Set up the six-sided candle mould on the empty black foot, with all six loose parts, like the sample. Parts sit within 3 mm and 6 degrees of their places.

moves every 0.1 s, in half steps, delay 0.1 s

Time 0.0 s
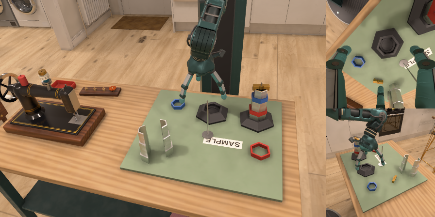C540 R518648448500600500501500400148t500416653i573542653m427542653e540568488

hold
B505500500
B518500500
B534500501
B547500501
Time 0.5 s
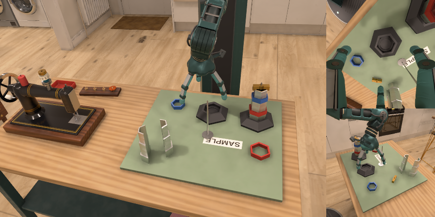C540 R518647442500600499501499400148t500416653i573542653m427542653e540568481

B553500501
B552500501
B545500501
B532500500
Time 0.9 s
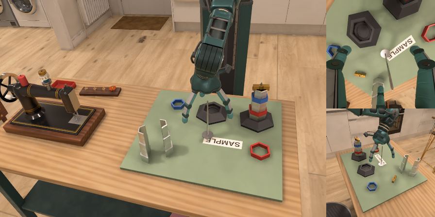C540 R518649418500600501501501400148t500416653i573542653m427542653e540568460

B515500500
hold
hold
hold
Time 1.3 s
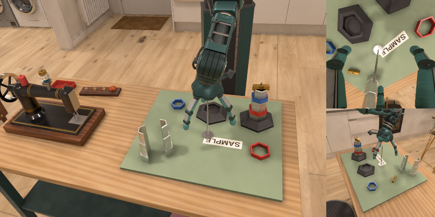C540 R518648416500600500501500400148t500416653i573542653m427542653e540568456

hold
hold
hold
hold
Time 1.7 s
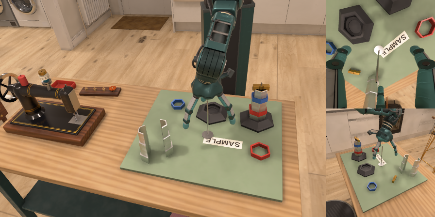C540 R518648415500600500501500400148t500416653i573542653m427542653e540568456

hold
R500498502500496498500t500502500i498499500m502499500
R500500500501492496500t500508500i493496500m507496500
R500502500501486496500t500512500i490494500m510494500
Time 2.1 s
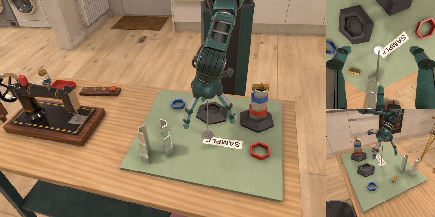C540 R519648416502600500504500400145t500419653i570540653m430540653e540567456

R500502502501478496500t500511500i490494500m510494500
R501502506501470496500t500508500i491495500m509495500
R501498506500466498500t500505500i491495500m509495500
R501500506500466498500t500505500i491495500m509495500
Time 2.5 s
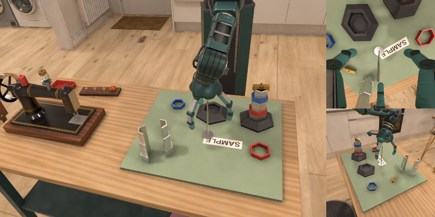C540 R519648416504600501524500403118t500431653i558533653m442533653e541571458

R501500504498466500500t500506500i491495500m509495500
R500500502498466500500t500507500i491495500m509495500
R502502501499466502500t500508500i490494500m510494500
R500502502499466502500t500508500i490494500m510494500
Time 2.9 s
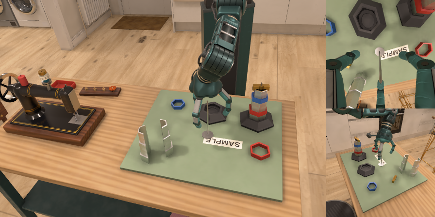C540 R519648417504600501547499412096t500439653i547527653m453527653e545577462

R500500502499464502500t500508500i490494500m510494500
R500500502499464502500t500508500i490494500m510494500
R500502502497466503500t500508500i489494500m511494500
R500502502499466502500t500510500i489494500m511494500
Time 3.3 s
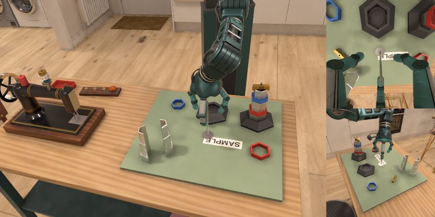C540 R519649417502600500568499427071t500449653i535520653m465520653e548582467

R502500501499466504500t500512500i489494500m511494500
R502500500499466502500t500512500i489493500m511493500
R500502500499464502500t500513500i489493500m511493500
R500502500499464502500t500513499i494497499m506497499
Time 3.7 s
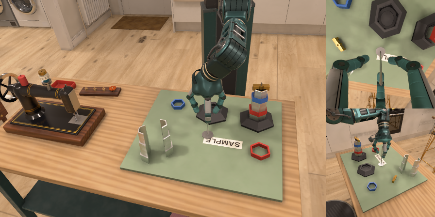C540 R519649418501600500583500444046t500462653i524514653m476514653e550585470

R500500500500466500500t500513499i494497499m506497499
R500500500500466500500t500513500
R500502500500466500500t500502499i494497498m506497498
R500502500500466500500t500509495i483490492m517490492
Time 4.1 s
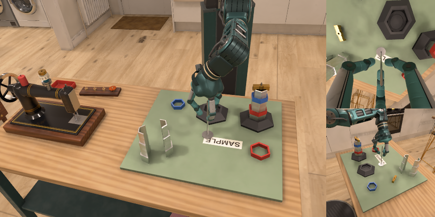C540 R519649418500600500595500470023t500478652i516509652m484509652e552589476

R500500500500466500500t500503500i500500501m500500501
R500500502498466500500t500509498i494496497m506496497
R500500502498466500500t500514495i488493492m512493492
R500500500500466500500t500499501i506503502m494503502
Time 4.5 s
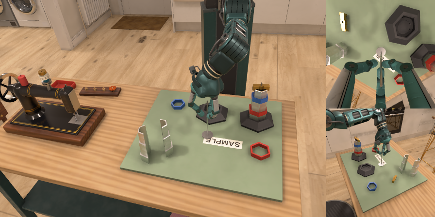C540 R519649418500600500600500492009t500484650i510506649m491505649e553591479

R500500500500470500500t500494504
R500500500500476500500t500492504i512507506m487507506
R500502500500480500500t500496502i506503503m494503503
R500500500500486500500t500499500i502501501m498501501
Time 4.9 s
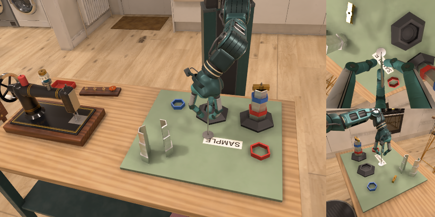C540 R519649418500600500599500514023t500480653i517510653m483510653e554594484

R500500500500492500500t500501500m501500500
hold
Ri499500500
hold
hold
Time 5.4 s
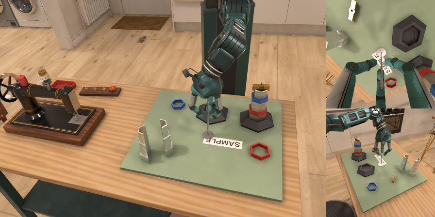C540 R519649418500600500598500518021t500481653i516510653m483510653e554594484

hold
R502510500
R502518500
R502522500
R502518500498500500500
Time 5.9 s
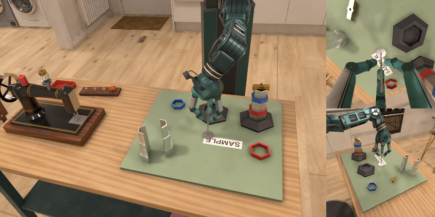C540 R519652418500600500598500518021t500481653i516509653m483510653e554594484

R500510500
hold
hold
hold
Rt500506500i495497500m505497500
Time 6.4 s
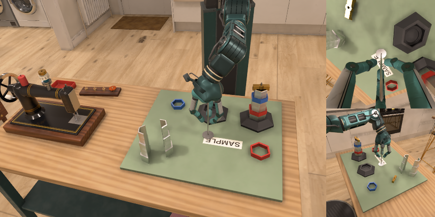C540 R519653418500600499598500518021t500481653i516509653m483510653e554594485

hold
Rt500506500i495497500m505497500
Rt500506499i494497499m505497499
Rt500506500i494497500m505497500
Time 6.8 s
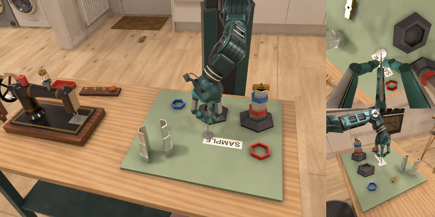C540 R519653418500600499598500518008t500489653i511506653m489506653e554594485

Rt500505500i495497500m505497500
Rt500505500m505497500
Rt500502498i496498497m503498498
R502502500t500505496i491495494m507496495
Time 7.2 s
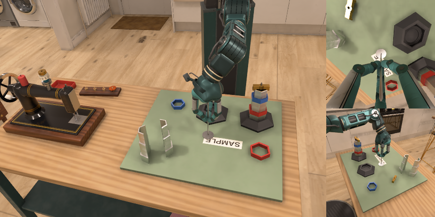C540 R519653418500600499598500518002t500492653i509505654m492505654e554594485

Rt500504497i493496495m505497496
Ri494497497
hold
hold
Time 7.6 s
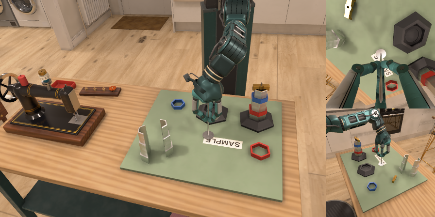C540 R519654417500600499598500518001t500492652i508505653m492505653e554594485

R500490500
R500480502
R503466514502496501500
R511456530505492503500
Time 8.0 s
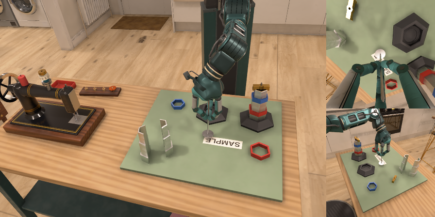C540 R520650419499600500598501519001t500492652i508505653m492505653e555595486

R521450555505488505500i493496496
R528452576508486506500t500505498m506496496
R531468589508484508500i492495496m507496496
R531486587508482508500
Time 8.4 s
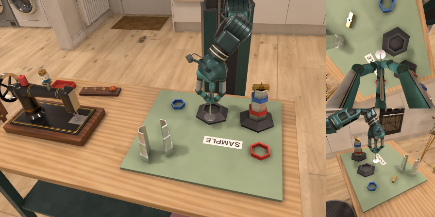C540 R525640433494600504596504529001t500492652i508505653m492505652e559599498

R524506570507486504500t500505497
R518518549507490503500i492495495
R508524525505494503500
R504522507
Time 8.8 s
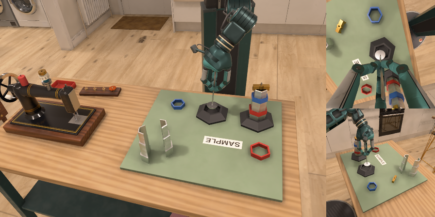C540 R529643445490599507593506537001t500492652i508504653m492505652e562602510

R500512500502500500500
R500504500
hold
Rt500503499i495497497m505497498
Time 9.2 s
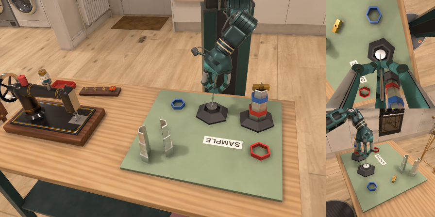C540 R529645445491599508593506537001t500492652i508504653m492505652e562602510

hold
Ri495496497m505497497
Rt500504498
hold
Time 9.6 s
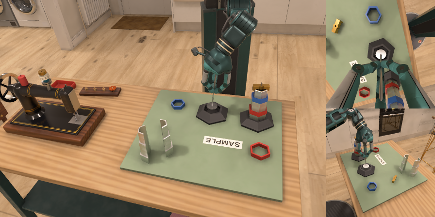C540 R529645445491599508593506537001t500492653i508505653m492505653e562602510

hold
R500504500502500501500
R501510498505500503500
R501516498504500501500
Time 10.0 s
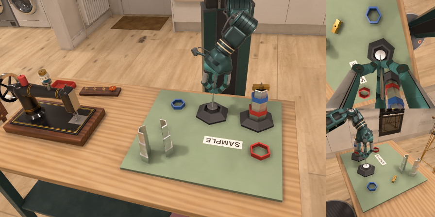C540 R529646445490599510593506537001t500492652i508505653m492505652e562602509

R501518498504500501500
R500516500
R500512500
R500508500
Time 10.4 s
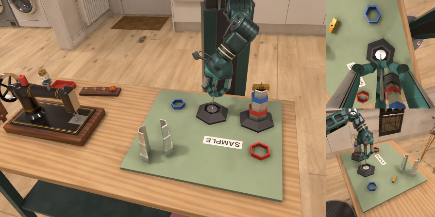C540 R529649444489599512593506537001t500492652i508505653m492505652e562602509

hold
R503502497
R505500495500500498500
R502502500495500495500
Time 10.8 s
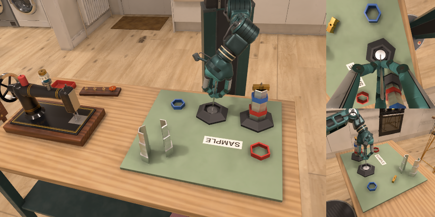C540 R529650444490599512593505537001t500492652i508505653m492505652e562602508

R493502506491500490500
R488504511491500486500
R488502511491500488500
R493502506492500494500
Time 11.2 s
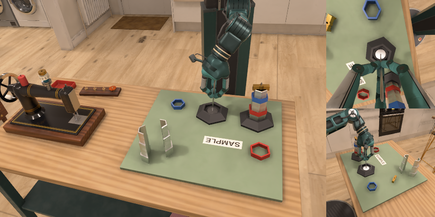C540 R528651445498600505593500537001t500492652i508505653m492505652e562602512

hold
hold
Rt500503499i496497498m503498498
Rt500501499i499499499m501499499
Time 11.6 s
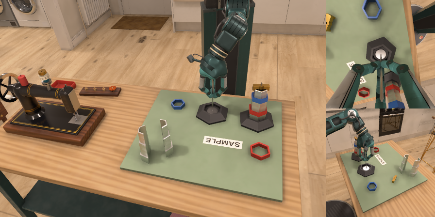C540 R528651445499600504593500537001t500492652i508505653m492505652e562602513

Rt500499500i501500500m499500500
Rt500498500i501501500m499501500
Rt500498500i502501500m498501500
Rt500497500i502501500m498501500
Rt500494500i505503500m495503500
Rt500493500i505503499m495503500
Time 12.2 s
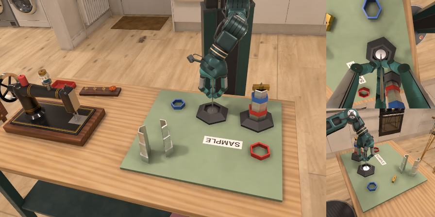C540 R528651445499600504593500537006t500489652i510506653m490506652e562602513

hold
hold
hold
hold
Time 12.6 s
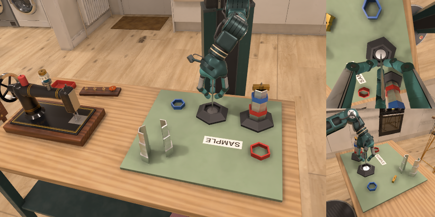C540 R528651445499600504593500537018t500483652i515509652m485509652e562602513

R500486500
R500468500
R500438500
R500416500
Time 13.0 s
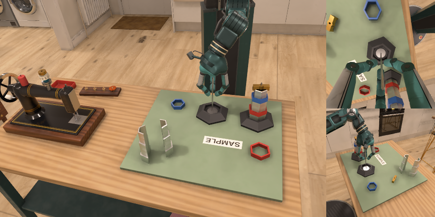C540 R528644445498600504593500537018t500483652i515509652m485509652e561602512

R498408499
R492416494
R471444474501496498500
R445476449501490498500
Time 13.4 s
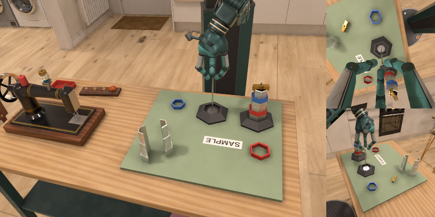C540 R525627443499600503593500538019t500483652i515509652m485509652e559601504

R418500429500486498500
R404510415498482499500
R399516410496482499500
R400516412496482501500
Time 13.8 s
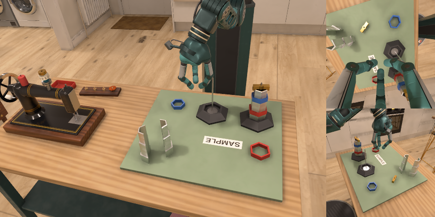C540 R506628426500600503587498548019t500483652i515509652m485509652e548595489

R405516417496484501500
R412516422496484501500
R430522436496486501500
R448526453496490501500
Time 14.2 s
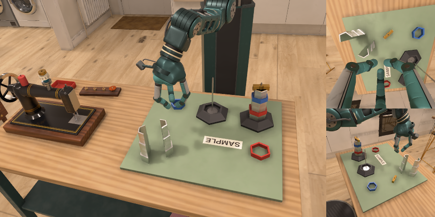C540 R490631412501600502582498557019t500483652i515509652m485509652e539587478

R471528474
R491524490
R501514498
hold
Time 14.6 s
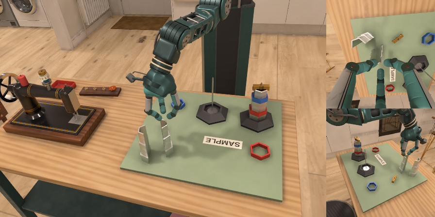C540 R484637407501600501580499560019t500483652i515509652m485509652e533581473

hold
R500502500
hold
hold
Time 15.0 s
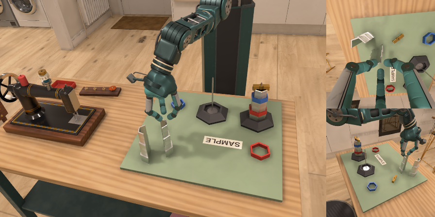C540 R484637407500600501580499560019t500483652i515509652m485509652e534581473

hold
R502514501498498500500
R502528501
R502532501500498500500
R500526500
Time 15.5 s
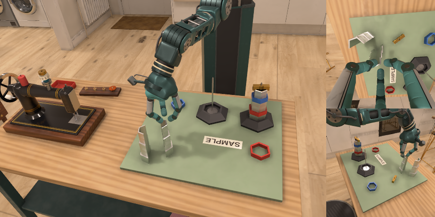C540 R485641407500600500580500560019t500483652i515509652m485509652e534582474

R500516498
hold
hold
hold
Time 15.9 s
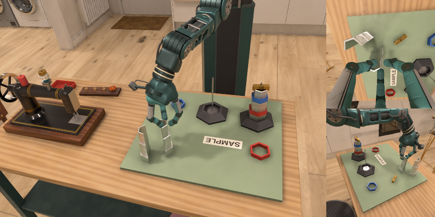C540 R485644407500600500579500561019t500483652i515509652m485509652e534582473

Rt500505500i496498500m504498500
hold
Rt500505500i496498500m504498500
Rt500505500i496498500m505497500
Rt500505500i496498500
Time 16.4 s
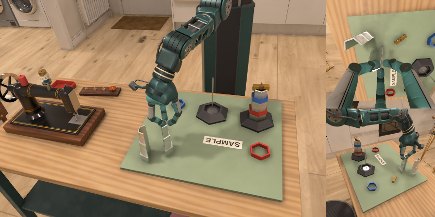C540 R485644407500600500579500561010t500488652i512507652m489507653e534582473

Rt500505500i496498500m505497500
Rt500500499i496497500m501500500
Rt500506497i493496496m508495495
Rt500516490i481489486m521488485
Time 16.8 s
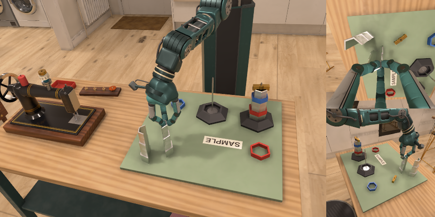C540 R485643407500600500579500561004t500490653i509505653m491505654e534582473

Rt500526483i472484475m530482474
Rt500527482i471483474m531482473
Rt500527482m529483474
Rt500524485i475485479m526484478
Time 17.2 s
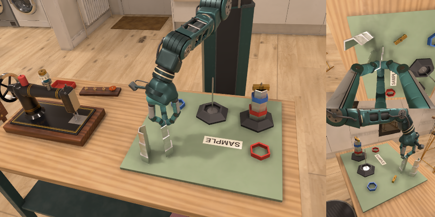C540 R485644407500600500579500561000t500491652i506504651m494504651e534582473

Rt500519489i481489486m520487485
Ri481488486m520487485
R500494500t500520488m520487484
R500486502i481488485m520487484
R514476507500502500500i481488485m520487484
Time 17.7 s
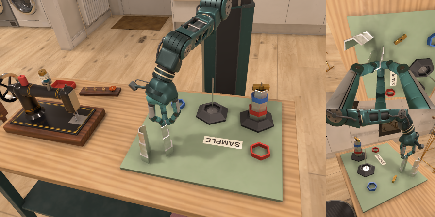C540 R485643407500600500579500561000t500490653i506503651m494503651e534582474

R534468515500508502500i485490488m517489487
R564472526503514503500t500523486i486490490m515489489
R589478539503518503500t500525485i487490490m514489489
R608484549503522503500t500527482i485488488m517487486
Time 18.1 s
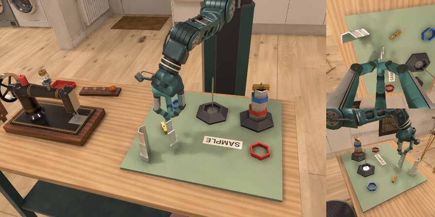C540 R494637411498600501583501555000t500488654i503502649m496502650e543589479

R615484553502524501500t500530480i482486485m519485483
R617480555504524501500t500532477i480485482m522483480
R617478553505526503500t500531479i480484482m522483480
R612480556503526503500i481484482m521483480
